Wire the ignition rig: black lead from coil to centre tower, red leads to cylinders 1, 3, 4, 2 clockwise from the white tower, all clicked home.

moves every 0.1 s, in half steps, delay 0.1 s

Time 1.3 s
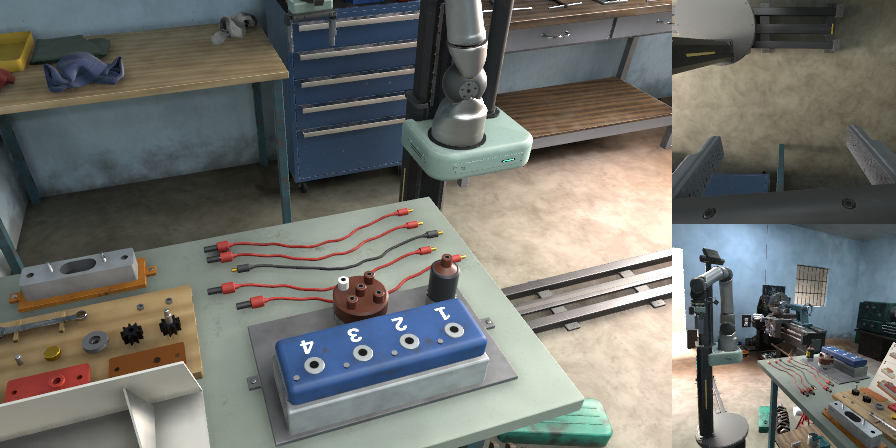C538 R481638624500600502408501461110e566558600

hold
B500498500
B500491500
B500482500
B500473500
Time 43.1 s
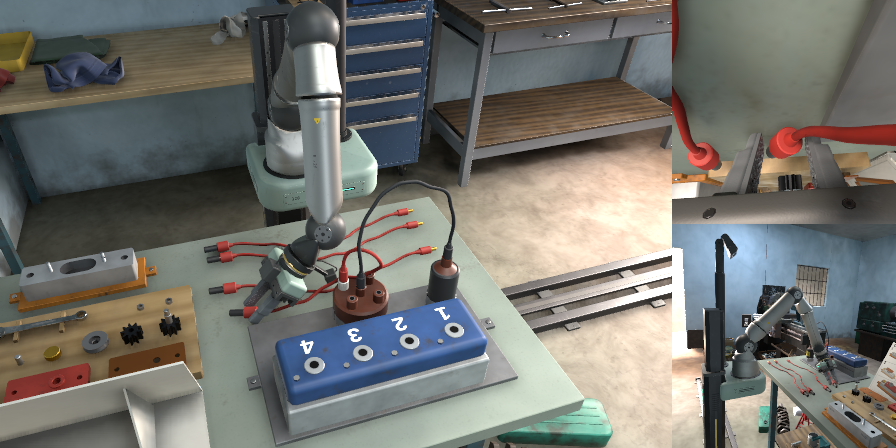C538 R456704437434572477532500405036e488584497

R500500500500504500500
hold
hold
R500500500500500500464
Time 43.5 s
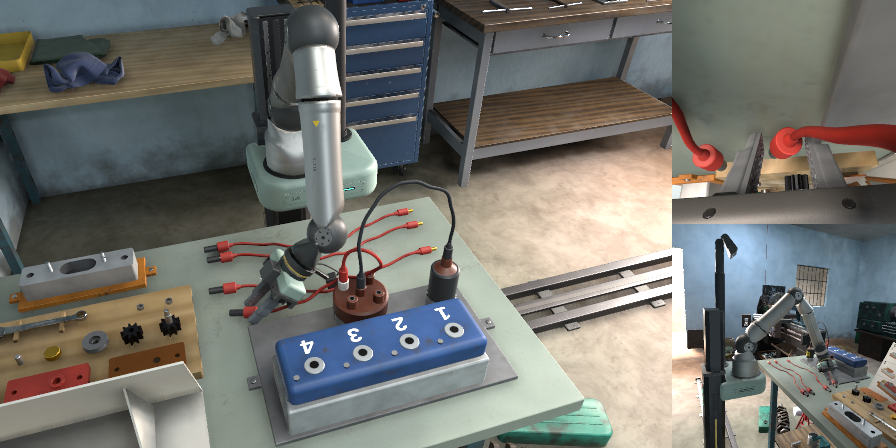C538 R456704437433572480529500404036e488585496

hold
hold
hold
R498498500500500498500
R492486501503500488500
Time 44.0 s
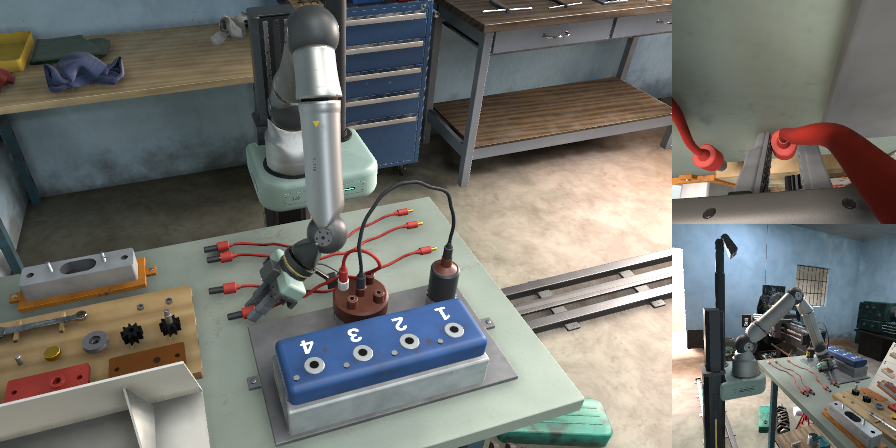C538 R456704437433572480529500404021e488585496

R484472502507500477500
R473456505510502465500
R467442504514502453500
R470434498515500445500
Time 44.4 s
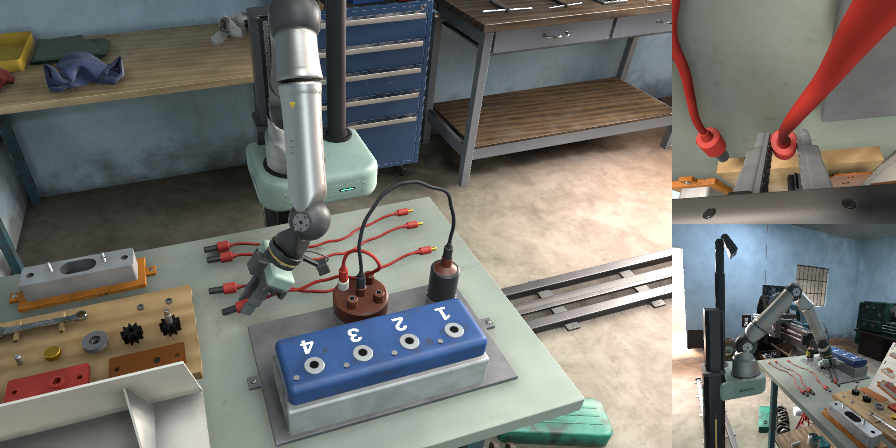C538 R452698438446582484528500404021e478578502

R481434494517500442500
R496440487518500440500
R508444481518500438500
R519446478518500438500
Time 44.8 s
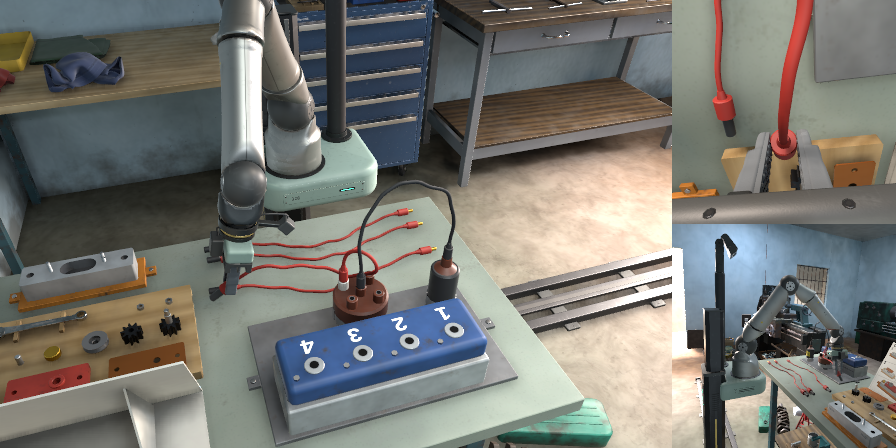C538 R448684437484599496527500404021e455572512

R521448476518500438500
R519452480515500443500
R516458484512500453500
R512470487510500465500
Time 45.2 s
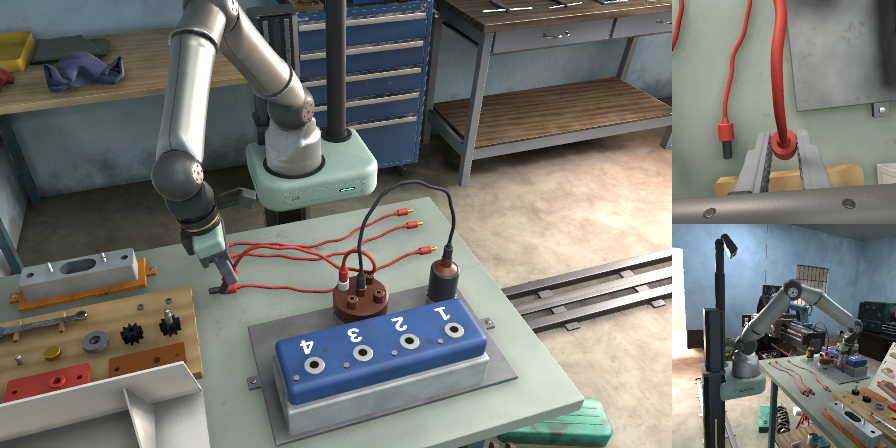C538 R452673432528596508527500404021e440578510

R507482491507500477500
R504492497503500488500
hold
hold
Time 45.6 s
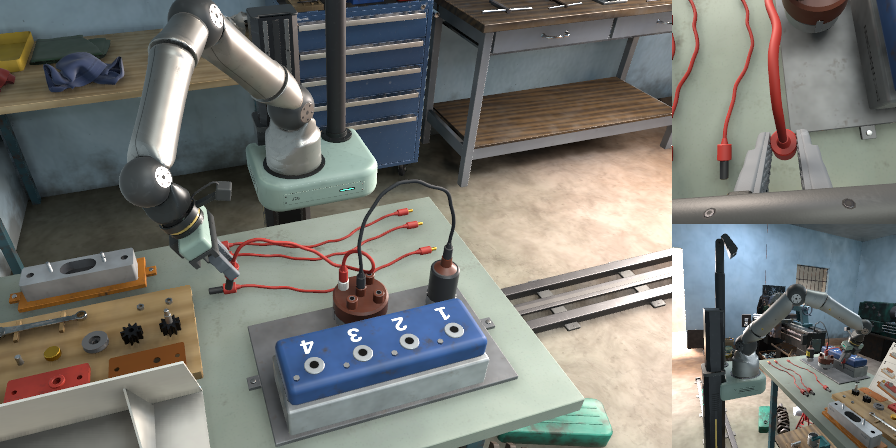C538 R454668430545589512527500404021e434583507

hold
R495508509499502510500
R488516519498504520500
R484524528496504532500
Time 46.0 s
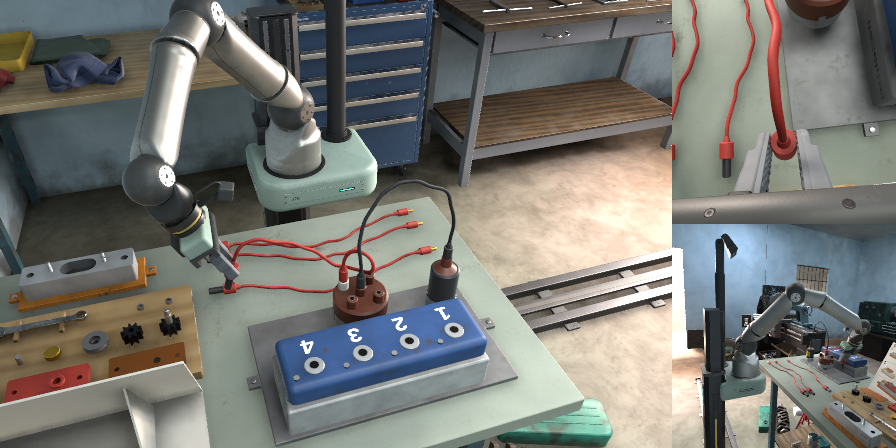C538 R453669432541591511526500403021e435582508

R477532535497504544500
R474538543503504555500
R470540551510504562500
R467538552510504564500
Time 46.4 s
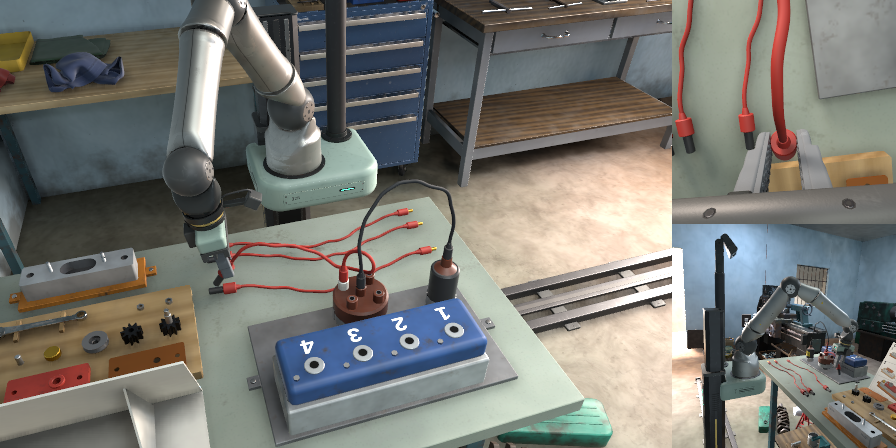C538 R448677440507599511521510403021e445575512

R468534550506500563500
R468534548500498563500
R470534547493500560500
R472532547485500557500
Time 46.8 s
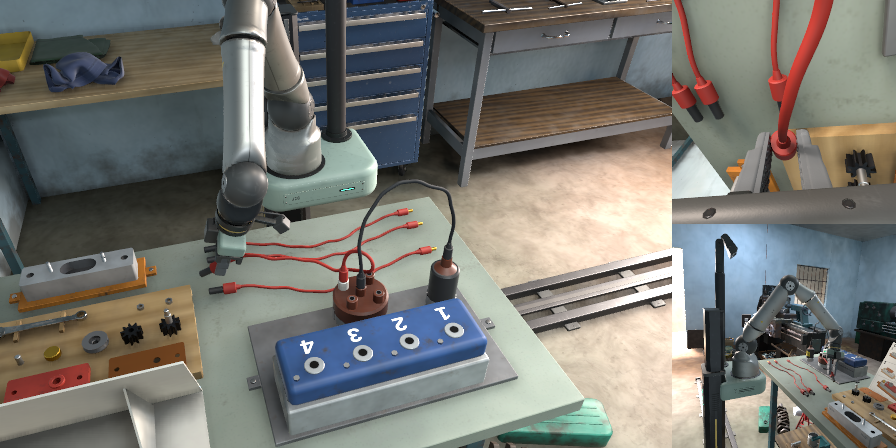C538 R441685451462591514513520403021e459572511

R472532545479500554500e554506487
R474538543474502549500e549514476
R477544539471502539500
R486550529479502522500
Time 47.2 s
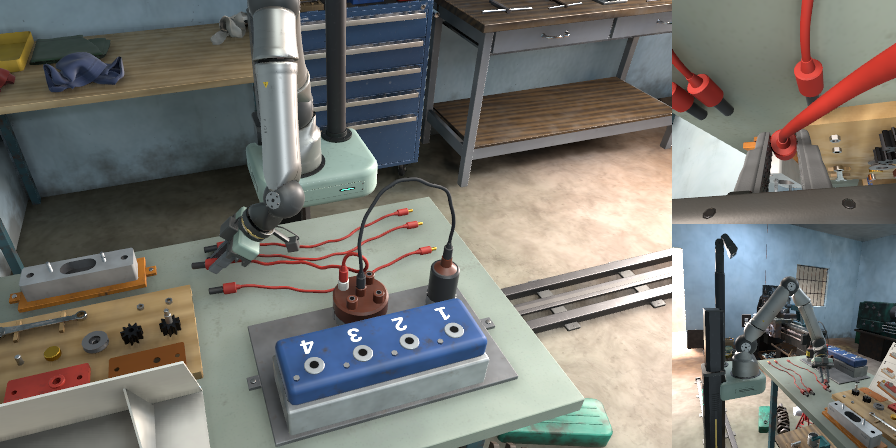C538 R435693461430572500507507400021e471573508

R494552517491500507500
R495542509498500502500
R497528506
R500516502
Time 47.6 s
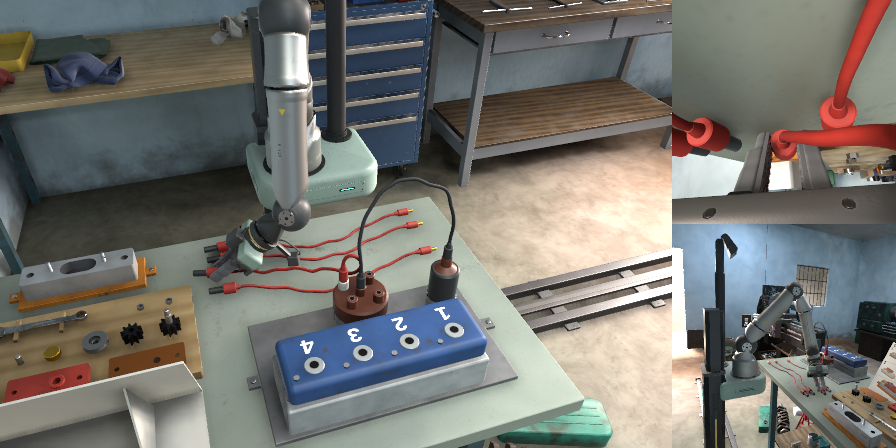C538 R433703464426567496506500400021e476579501

hold
hold
hold
R498500500500500500511
hold
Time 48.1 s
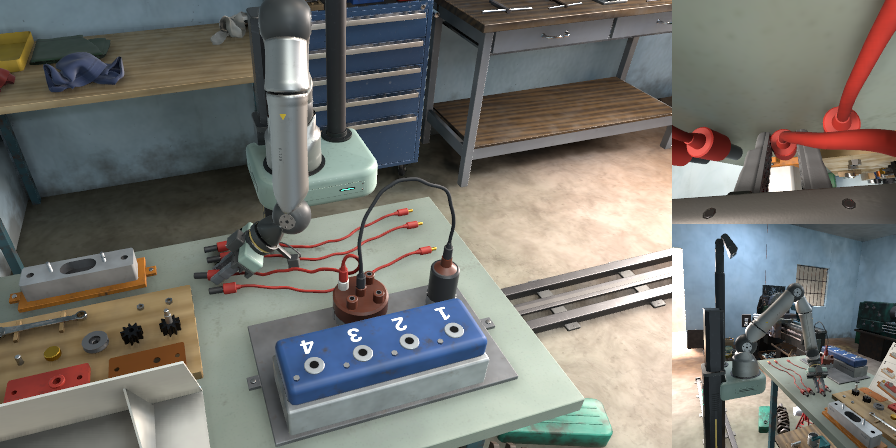C538 R433704464426567496506500400021e476580499

hold
hold
hold
hold
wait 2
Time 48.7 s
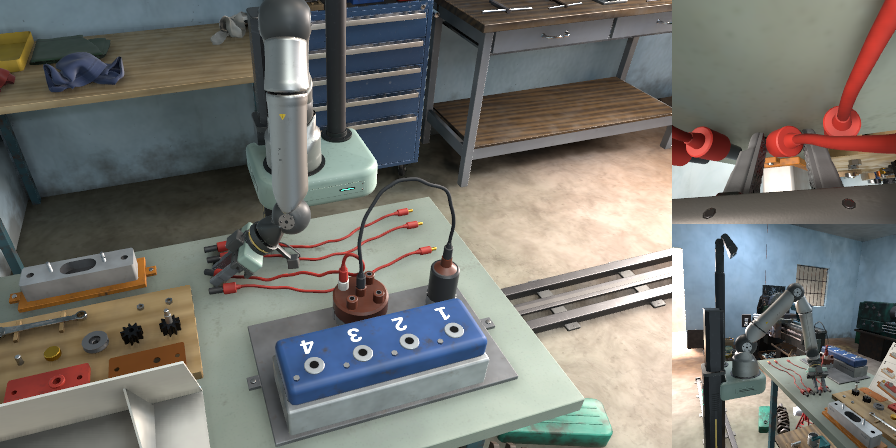C538 R433704464426567496506500400032e476580499

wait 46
R500500500500500500512
hold
hold
hold
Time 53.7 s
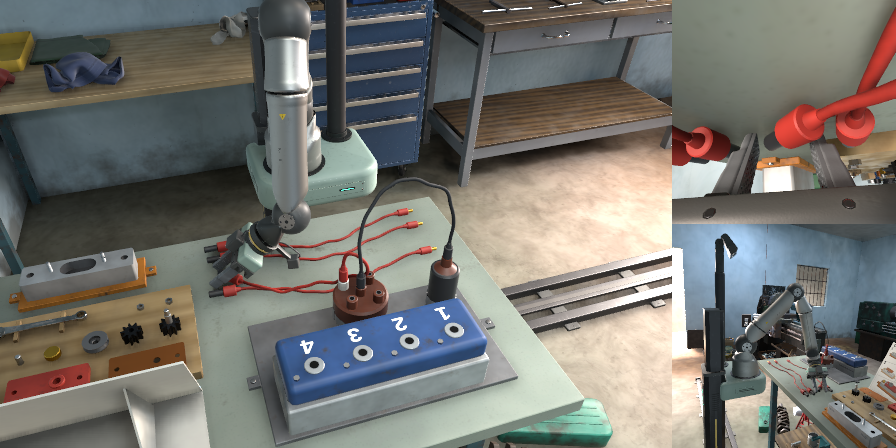C538 R433704464426567496506500400044e476580499

R502492500
R506476501
R514464502
R526460501
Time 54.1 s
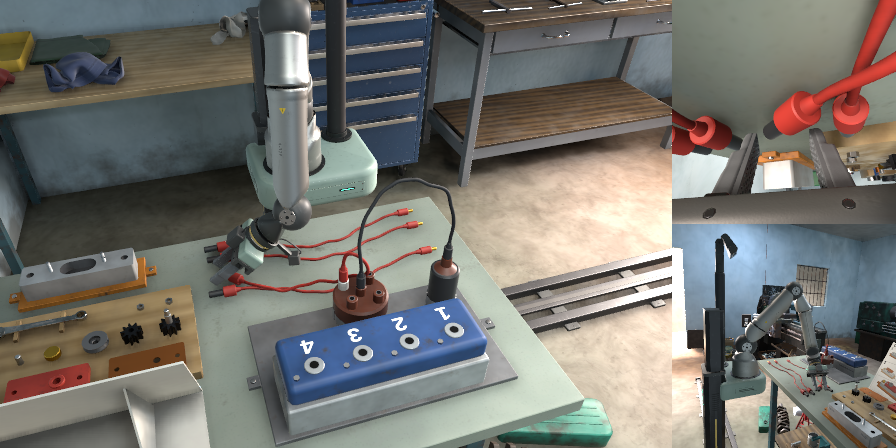C538 R434701465426567496506500400044e476578501

R528464501
R522472503
R512484501
R506494501
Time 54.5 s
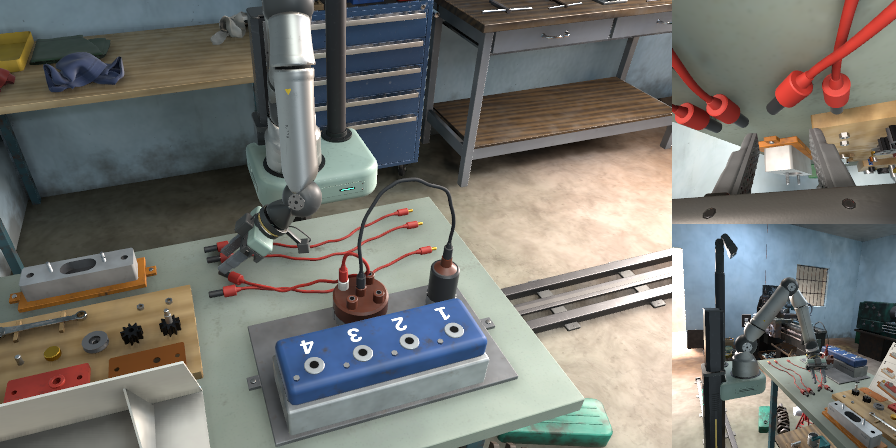C538 R439693465426567496506500400044e477573508

hold
hold
hold
R502502498500510500487
R504506499500520502500
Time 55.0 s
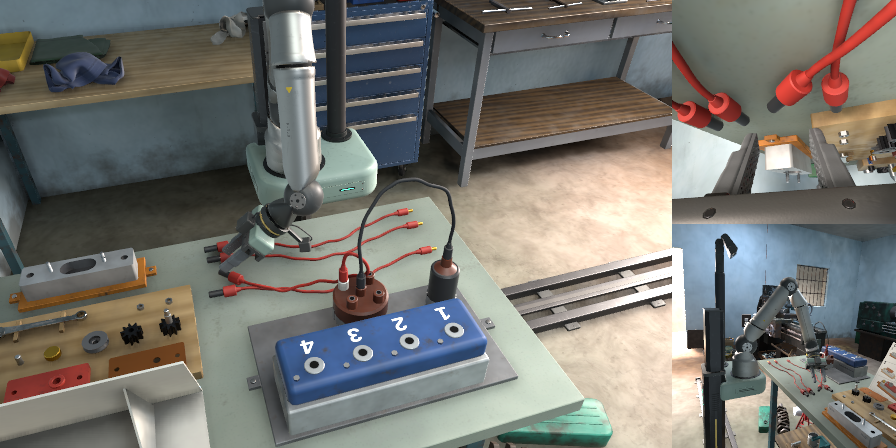C538 R440693465426567496506500400044e477573508

R504508497500530502500
R508510497500538502500
R510510497502542502500
R511512495501544504500
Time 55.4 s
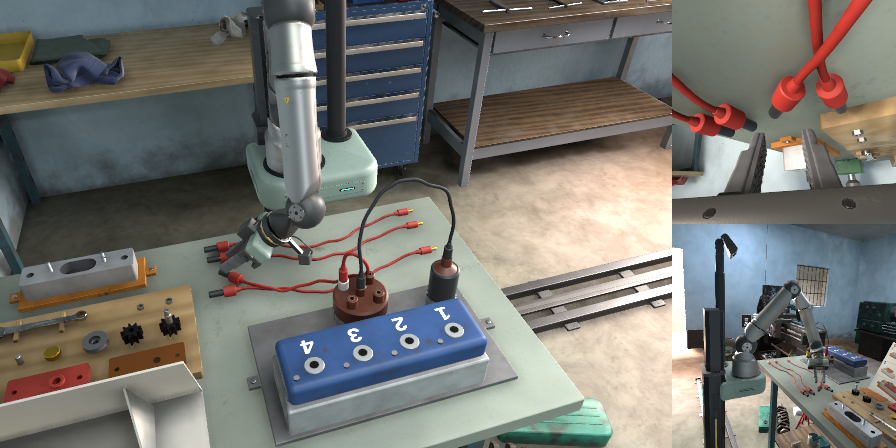C538 R441695465426566512484500401031e478577502

R508512497501540504500
R508512499502532502500
R502518500500520500500
R496528501500510500500
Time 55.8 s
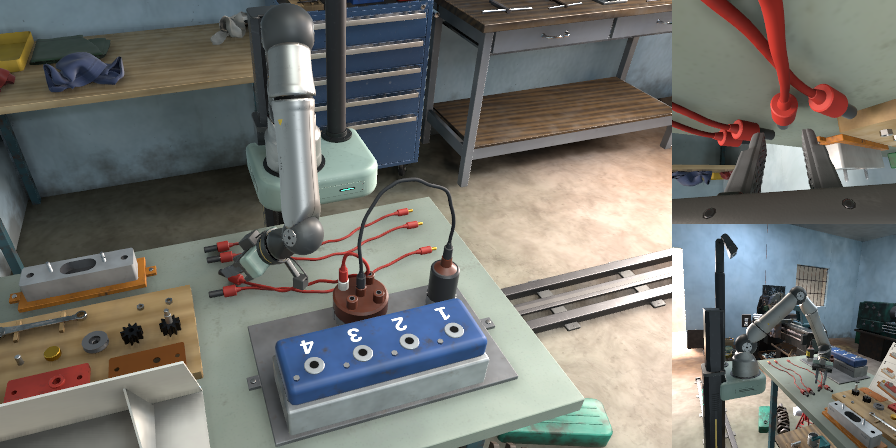C538 R443697464431564534456500410031e477585494

R494530503500504500500
R496524503
R503514504
R514508502
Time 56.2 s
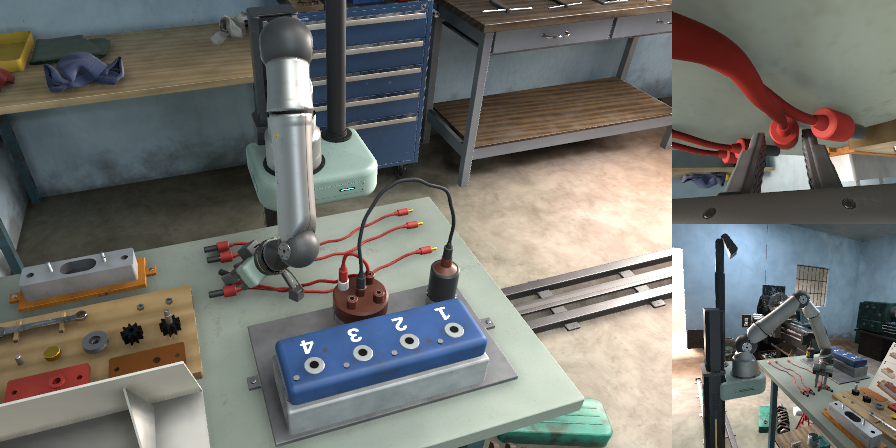C538 R442703465433564537452500412031e477589491

R516504498
R515502496
hold
hold
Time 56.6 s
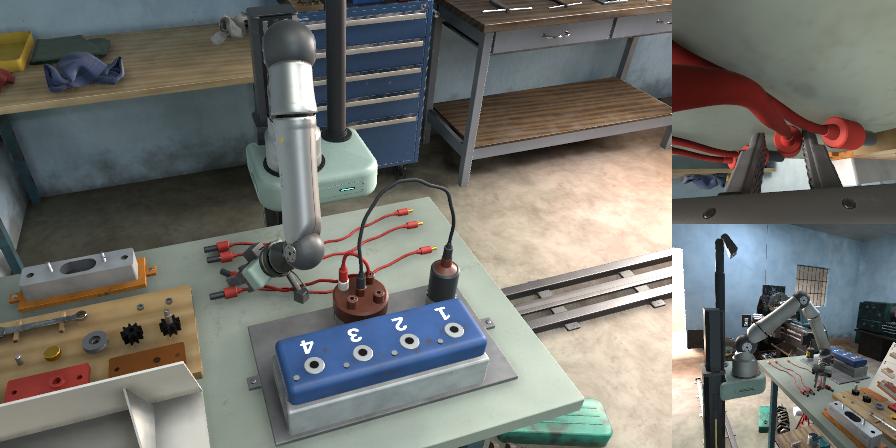C538 R445704464433564537452500412031e478590490

hold
R500500500500500500469
hold
hold
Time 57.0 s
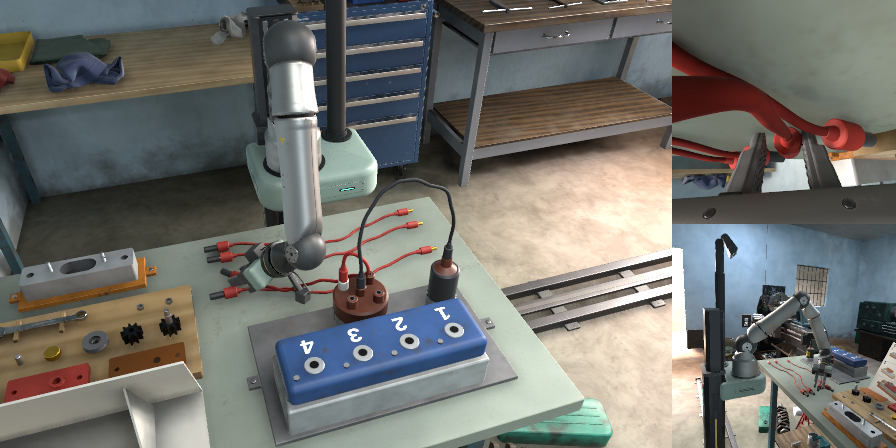C538 R445704464433564537452500412022e478590490

hold
R502496500498502500500
R509482507495508493500
R520462515490514485500
R533440522481524475500
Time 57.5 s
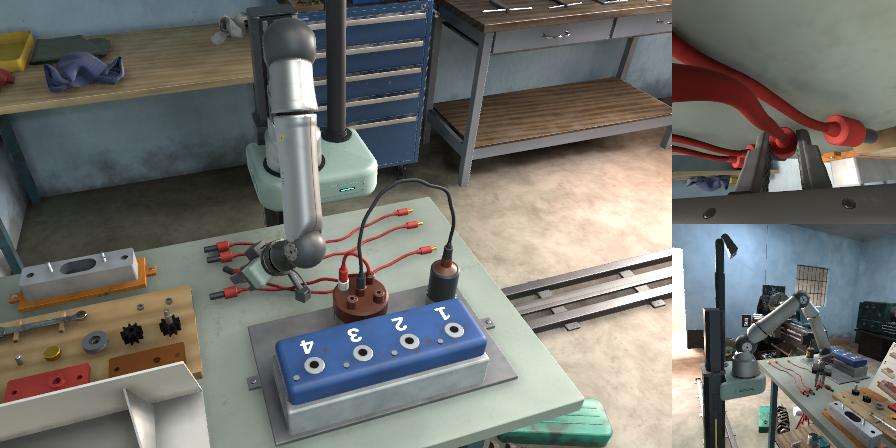C538 R446703465435566538450499414021e478588492

R547424528477532471500
R565414530475538471500
R581414530473544472500
R595422530474546479500
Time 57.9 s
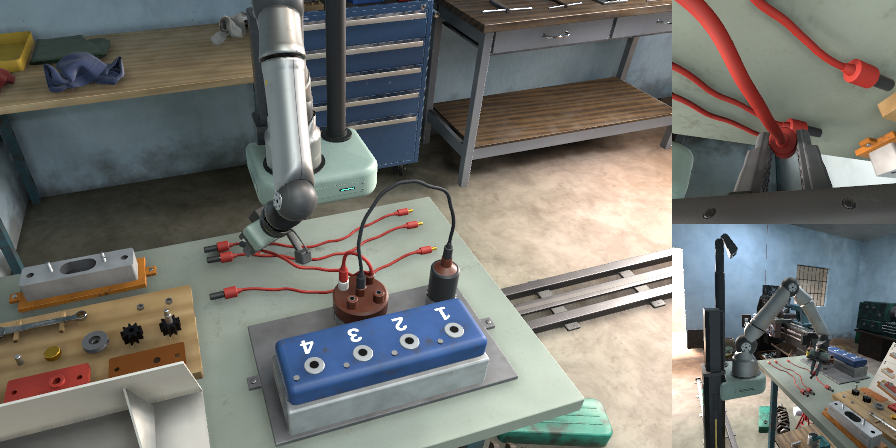C538 R457687470458583537431498427021e472572510

R605430527478548485500
R612434524481548488500
R610434522481548490500
R609430514481550490500
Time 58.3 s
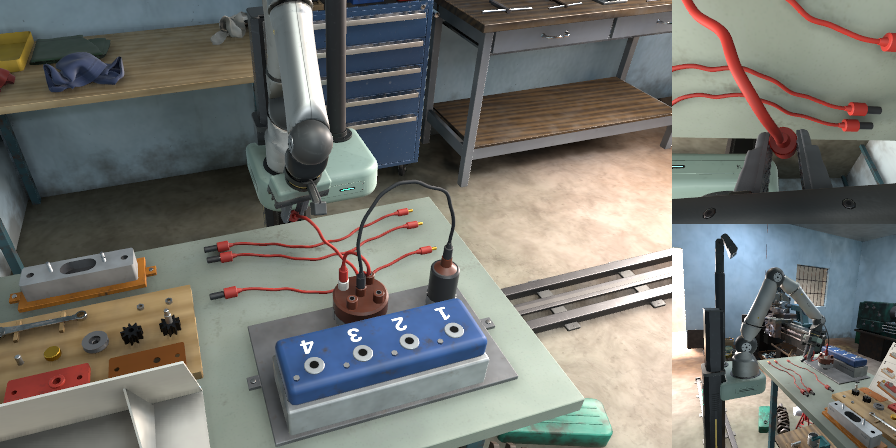C538 R479671477481593531410496456021e474562529

R604422503483550492500
R596414490485550494500
R587410481485548494500
R577406467486546496500
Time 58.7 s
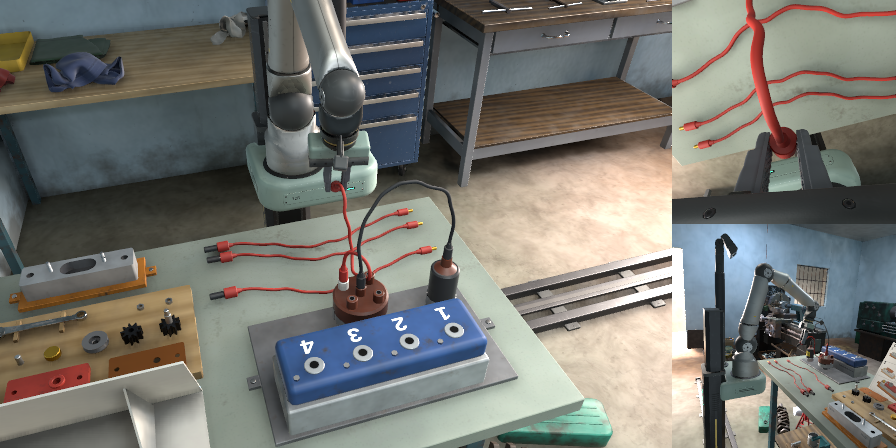C538 R501654477496598522400498493021e475559542

R565404460490544499500
R554414458492540501500
R543428463492532501500
R532448472494522499500
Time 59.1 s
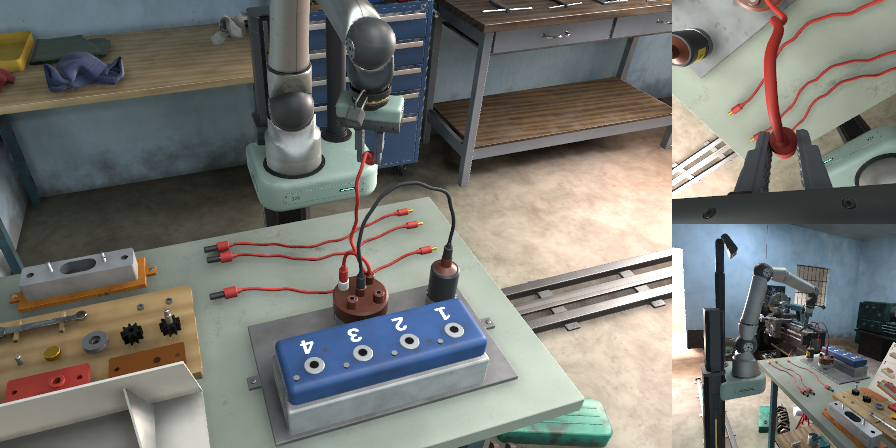C538 R516633470503599513404499527021e477558543

R520466482496516500500
R509484491
hold
R500500498
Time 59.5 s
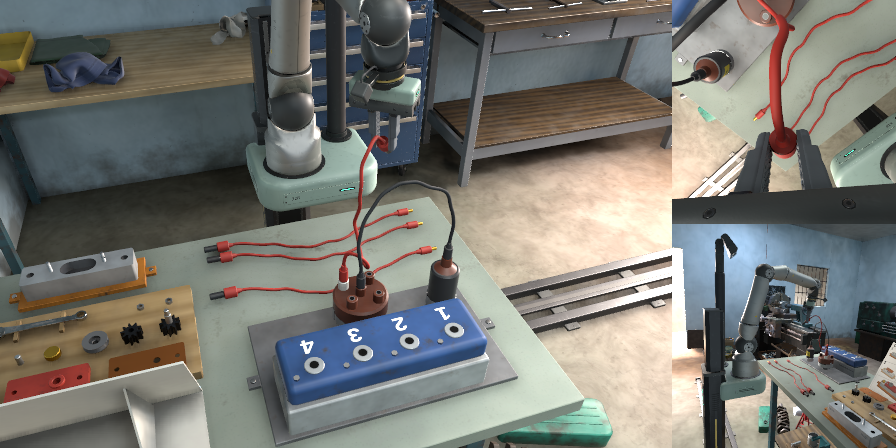C538 R521625465504599510408500539021e478559541

hold
hold
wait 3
R518500502504508499500
R538500505507516495500
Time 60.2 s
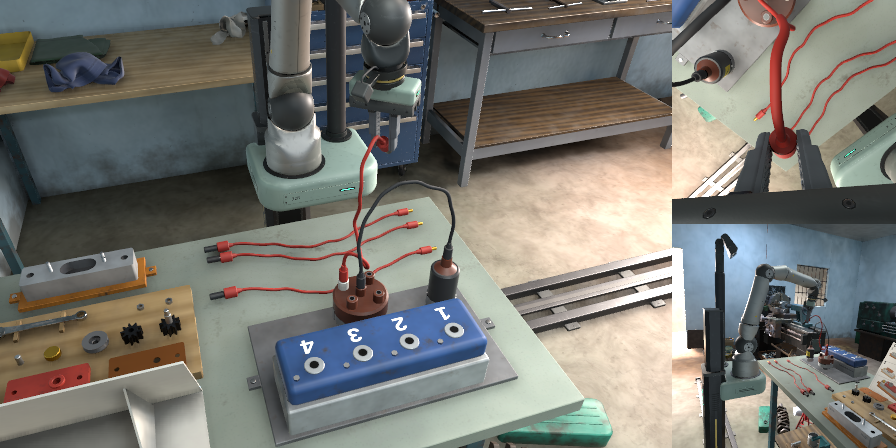C538 R521625465505599510408500539021e478559540

R558500507509524493500
R569498511511530491500
R577498510513532490500
R577498510513534490500
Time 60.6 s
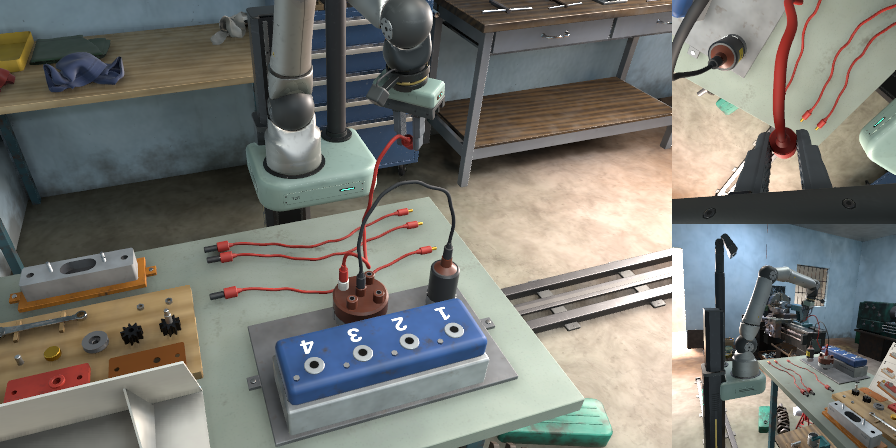C538 R535625467513598516418501557021e481560536

R571498509513532490500
R565498508511528489500
R550498504509520493500
R532500504505514495500
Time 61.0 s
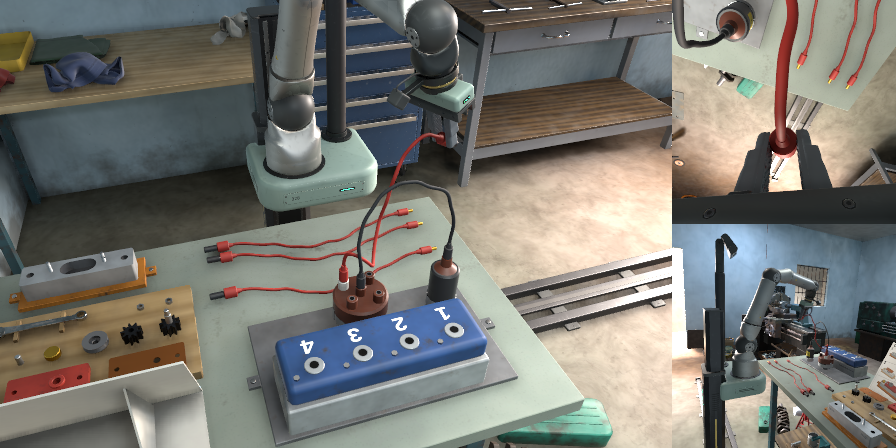C538 R550624469524595521433500574021e485562531

R516500502502508496500
hold
hold
hold
R493482491494500499500
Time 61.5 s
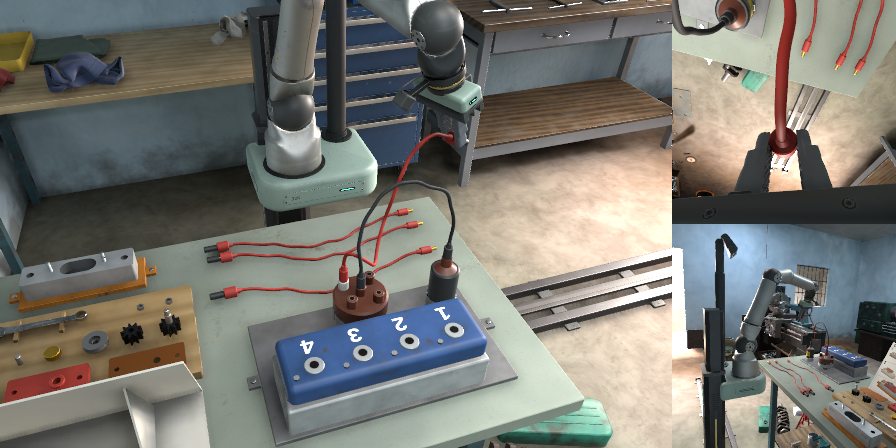C538 R553624469527594522436500577021e486563530

R486462482488500499500
R479442475482500498500
R474430469478500497500
R467424462476500497500
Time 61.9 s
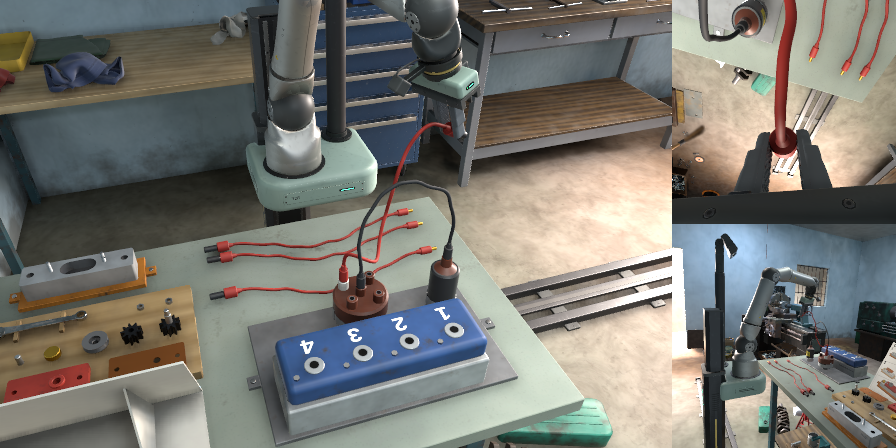C538 R550617466528595514436507577021e484562533

R459428459474502495500
R453434454474504495500
R445442453474504495500
R440452448475504493500
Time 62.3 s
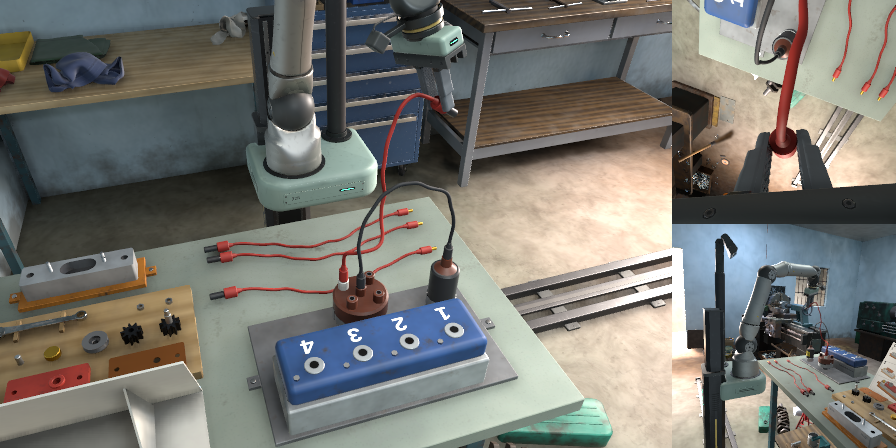C538 R541601457531595496438524575021e480560538

R436458448475506493500
R435464452476506495500
R443470457480506496500
R456478466484504496500
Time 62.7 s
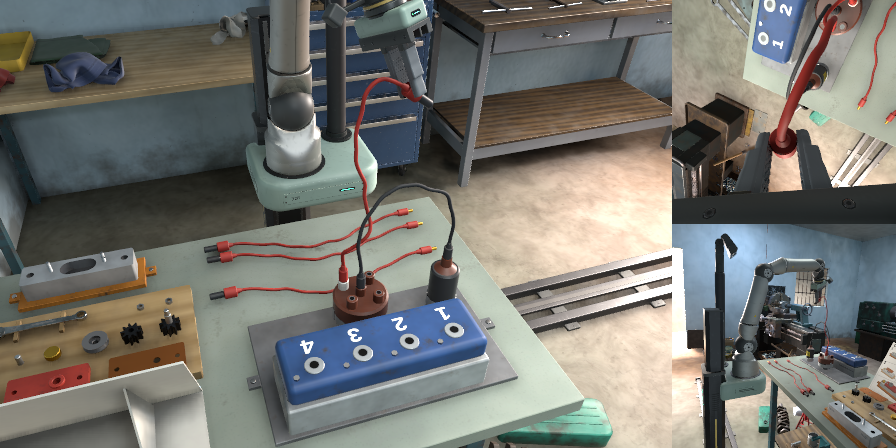C538 R528591446535591477442540571021e476559542

R470486478488502497500
R485494490
R497498496
hold
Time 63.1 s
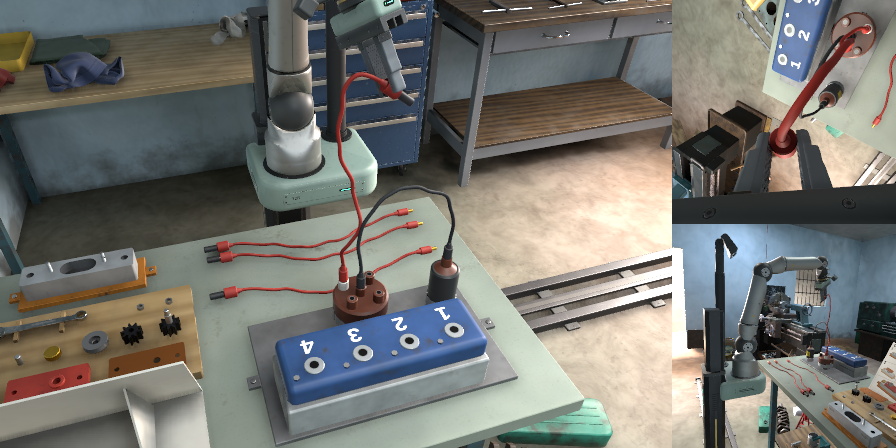C538 R521588441537587469445548569021e475558543

hold
hold
hold
hold
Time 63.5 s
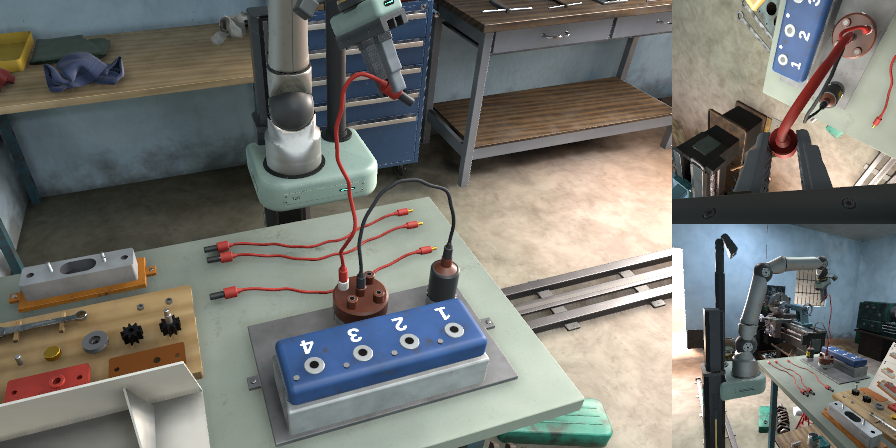C538 R521588440537587469445548569021e475558543

hold
hold
R504510480499504510500
R507522459499506522500
R512536433498508532500
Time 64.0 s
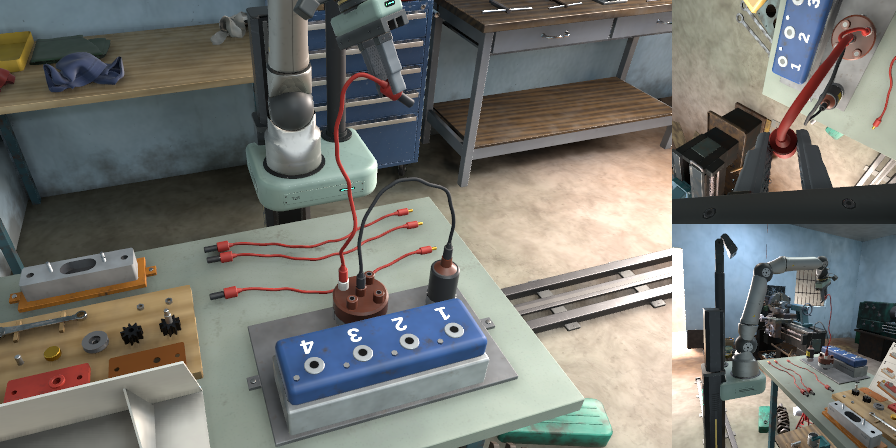C538 R521589439534588468445546569021e476559541

R512546419495510542500
R519560412494510548500
R527572413494510550500
R534582424494508548500e573566414
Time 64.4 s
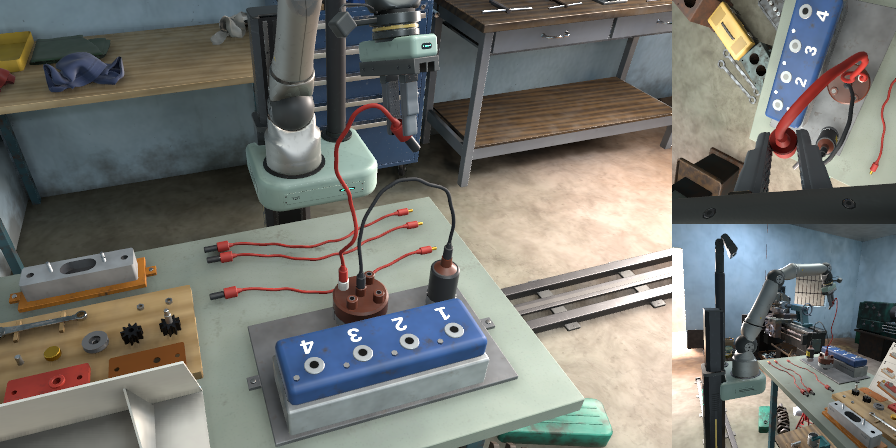C538 R524599422505594465438530572021e486566523

R540590436493504543500e573566431
R545594449491500539500
R549598460491498537500
R548602468494498533500
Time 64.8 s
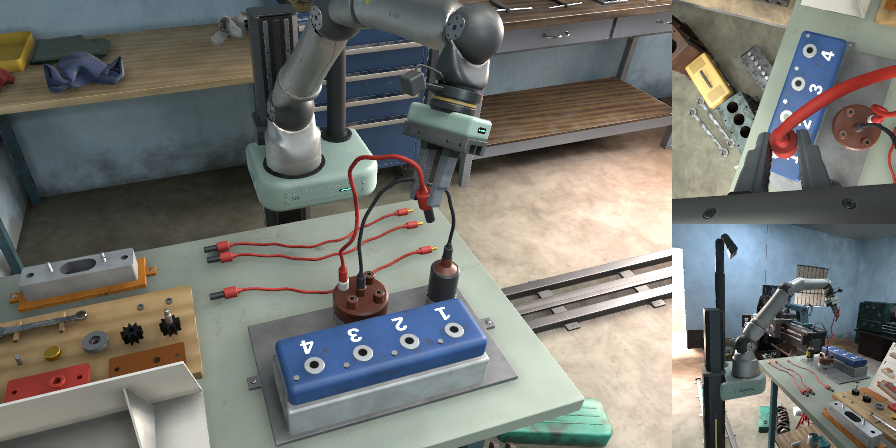C538 R533618408473588461434512574021e502581507

R546606471495498528500
R541608481494500519500
R535608492495500511500
R529600498497498508500
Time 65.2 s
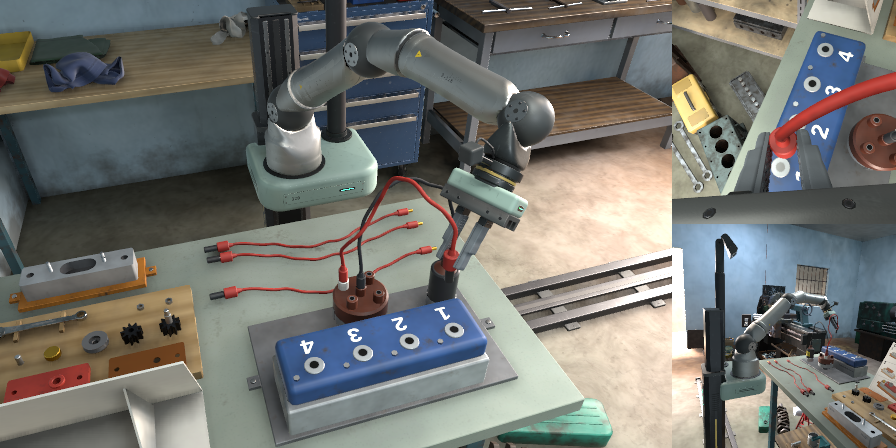C538 R543642401455579458432501573021e517595501

R520584500
R512560501498500500500
R506540501
R502520500500500500500
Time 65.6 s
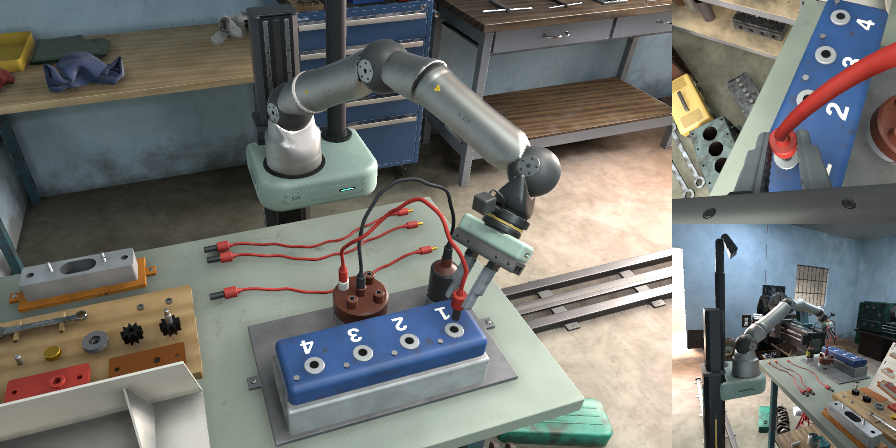C538 R547660401453576456432500573021e522602499

hold
hold
hold
R500508500
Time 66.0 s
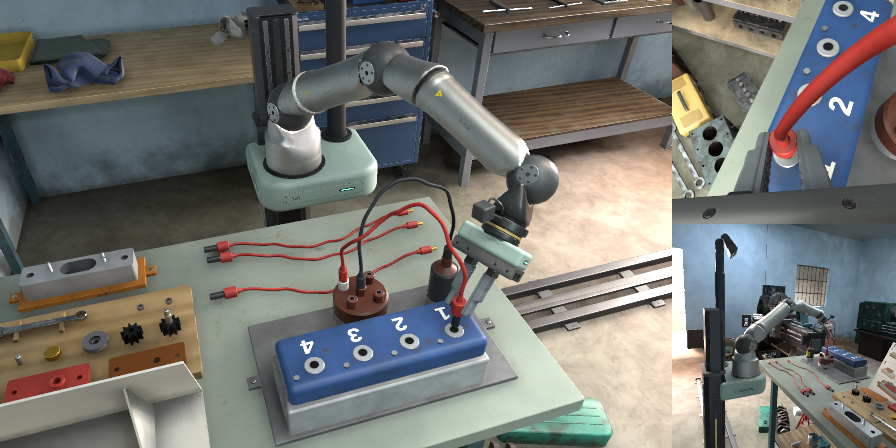C538 R548663401453576456432500573021e522602499

R500516500
R500522500
R500522500
R500524500
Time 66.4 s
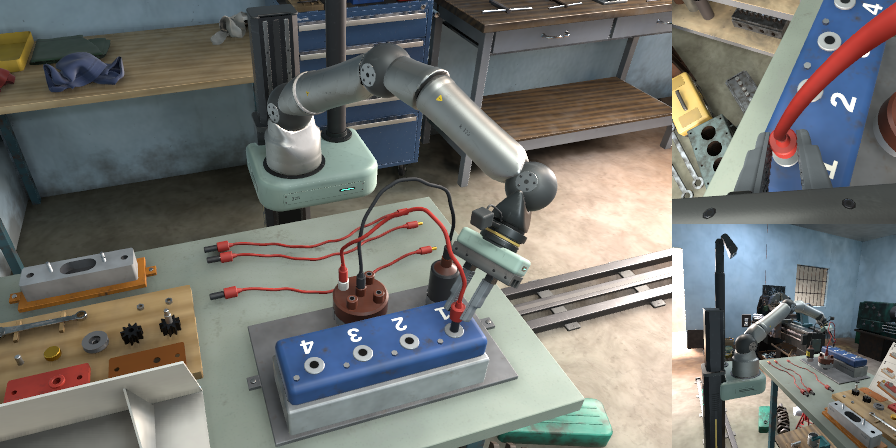C538 R547666401453576456432500573021e523603499

R500528500
R500530500
R500534500
R500532500
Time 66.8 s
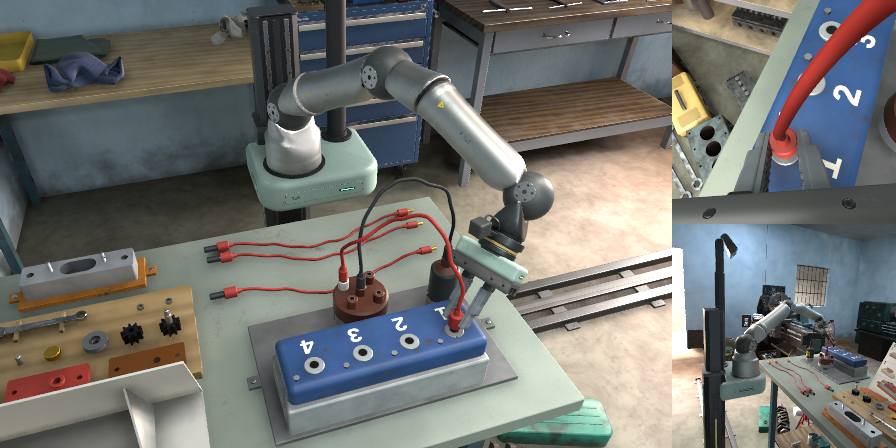C538 R547671401453576455432500573021e524604499

R500536500
hold
R500518500
R500508500
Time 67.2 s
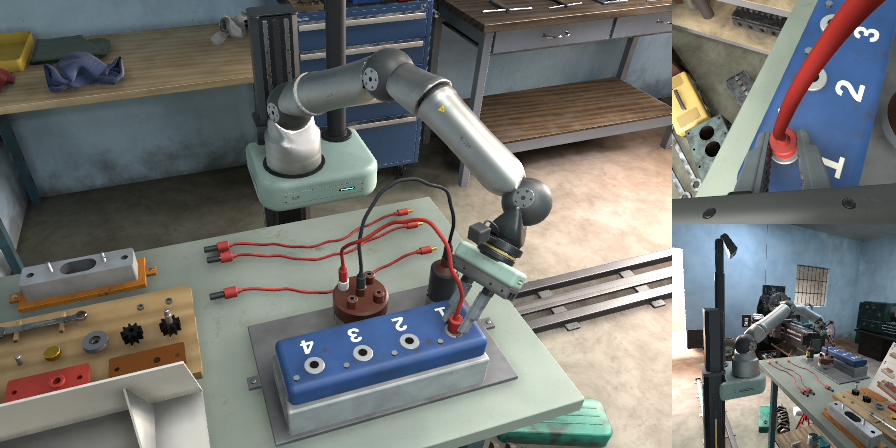C538 R547673401452576455432500573021e524605498

R500498500
R500496500502500498500
hold
hold
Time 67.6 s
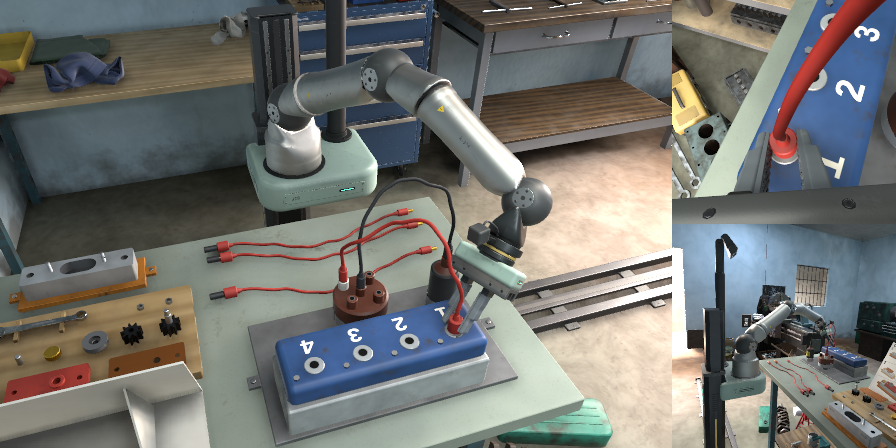C538 R547673401453576456432500573021e524605498

R500496500500500500510
hold
hold
hold
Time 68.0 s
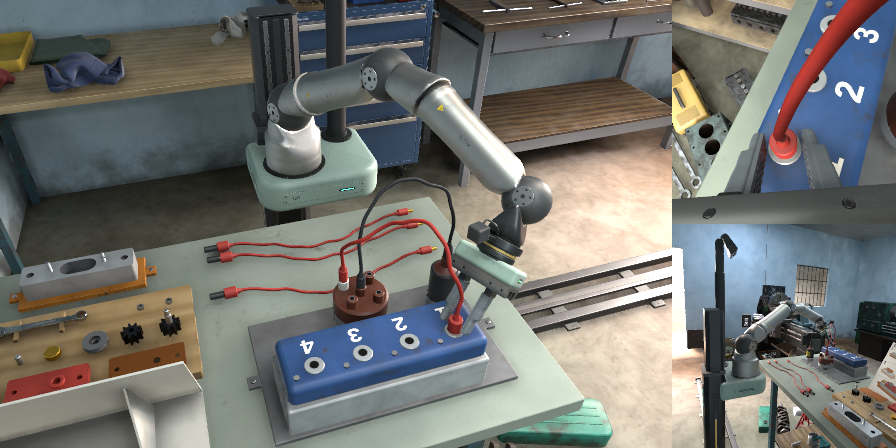C538 R547672401453576456432500573031e524605498

R509494507
R522482521
R542468535500500496500
R561458546503500488500
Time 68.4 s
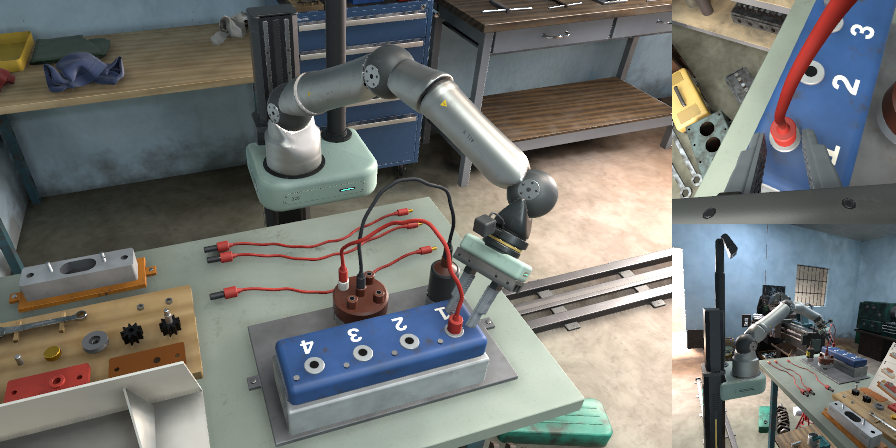C538 R551670404453577456432500573031e525604500

R580452556507500477500e498476518
R588452567513502463500e486464518
R578460586520502456500e470444527
R555472608522504456500e453422538
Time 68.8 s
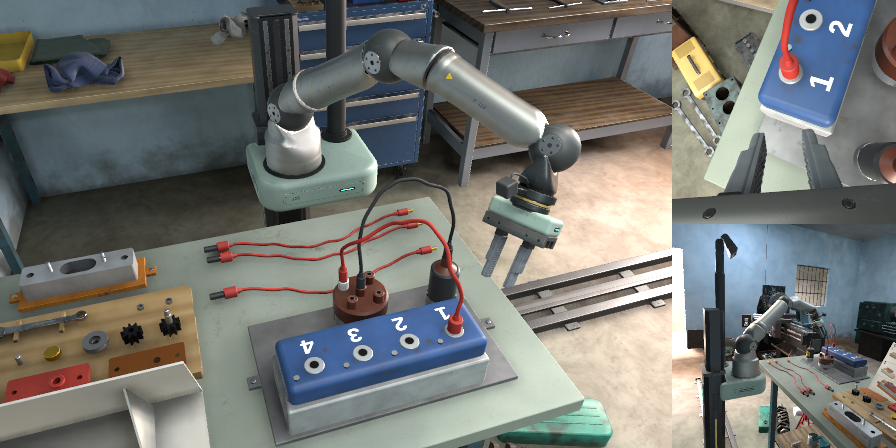C538 R568660418471588462433510574031e524598504

R527486622523506463500
R506498630524506471500
R490510630526506471500
R476516628529508465500
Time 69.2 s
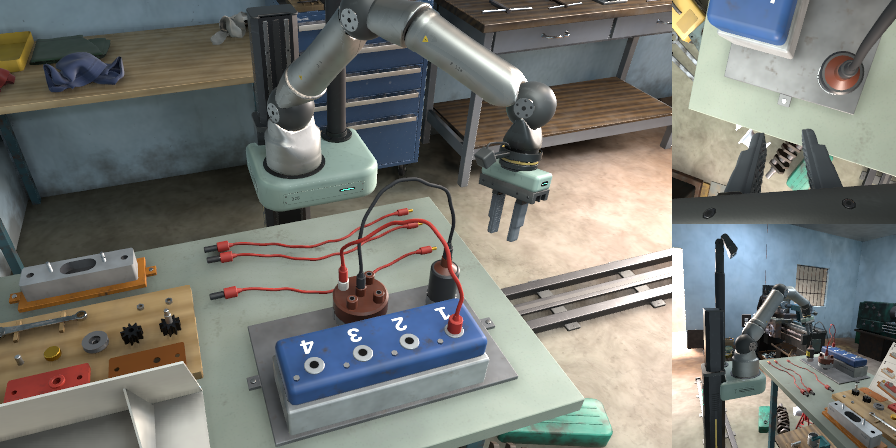C538 R574658445494597478439514578031e513581515

R463522620531508458500
R452530607534510450500
R444534592534512452500
R439536581530512457500
